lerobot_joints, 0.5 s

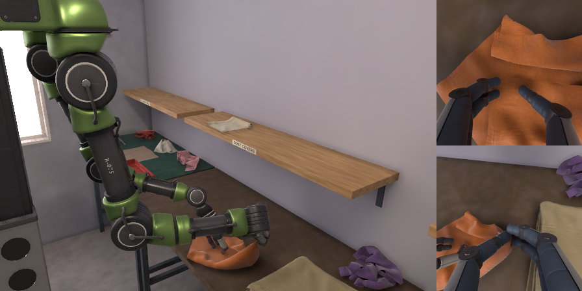R joints 19 3 86 54 -89 37, 579 -238 917, 61 20 -76, 31 -95 0, 0, tips 0 -5 142, 12 5 144, -12 7 145. L joints -33 13 62 28 -46 103, 526 -69 801, 31 10 -95, 2 -99 -10, 29, tips 0 24 146, 12 -23 147, -12 -23 147. Torso joints 758. Base. Camera -99 -994 1607, 53 78 -33, 83 -56 0
{"right_j1.pos": 18.5, "right_j2.pos": 3.4, "right_j3.pos": 86.5, "right_j4.pos": 54.0, "right_j5.pos": -89.0, "right_j6.pos": 37.5, "right_grip.pos": 0, "right_thumb_x.pos": 0.0, "right_thumb_y.pos": -5.0, "right_thumb_z.pos": 142.1, "right_index_x.pos": 11.5, "right_index_y.pos": 4.7, "right_index_z.pos": 143.6, "right_middle_x.pos": -11.5, "right_middle_y.pos": 7.4, "right_middle_z.pos": 145.2, "left_j1.pos": -33.0, "left_j2.pos": 13.5, "left_j3.pos": 61.8, "left_j4.pos": 27.8, "left_j5.pos": -45.7, "left_j6.pos": 102.5, "left_grip.pos": 23, "left_thumb_x.pos": 0.0, "left_thumb_y.pos": 23.7, "left_thumb_z.pos": 145.6, "left_index_x.pos": 11.5, "left_index_y.pos": -22.7, "left_index_z.pos": 146.7, "left_middle_x.pos": -11.5, "left_middle_y.pos": -22.8, "left_middle_z.pos": 146.7, "t1.pos": 757.8, "forward.pos": 0.0, "left.pos": 0.0, "turn_left.pos": 0.0}

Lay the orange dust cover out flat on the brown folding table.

{"right_j1.pos": 18.5, "right_j2.pos": 3.5, "right_j3.pos": 86.3, "right_j4.pos": 54.0, "right_j5.pos": -89.0, "right_j6.pos": 37.5, "right_grip.pos": 0, "right_thumb_x.pos": 0.0, "right_thumb_y.pos": -2.2, "right_thumb_z.pos": 140.6, "right_index_x.pos": 11.5, "right_index_y.pos": 3.0, "right_index_z.pos": 142.9, "right_middle_x.pos": -11.5, "right_middle_y.pos": 1.9, "right_middle_z.pos": 142.9, "left_j1.pos": -32.8, "left_j2.pos": 14.0, "left_j3.pos": 60.0, "left_j4.pos": 28.6, "left_j5.pos": -44.7, "left_j6.pos": 101.5, "left_grip.pos": 23, "left_thumb_x.pos": 0.0, "left_thumb_y.pos": 22.8, "left_thumb_z.pos": 145.8, "left_index_x.pos": 11.5, "left_index_y.pos": -21.0, "left_index_z.pos": 146.8, "left_middle_x.pos": -11.5, "left_middle_y.pos": -21.0, "left_middle_z.pos": 146.7, "t1.pos": 757.7, "forward.pos": 0.0, "left.pos": 0.1, "turn_left.pos": 0.0}
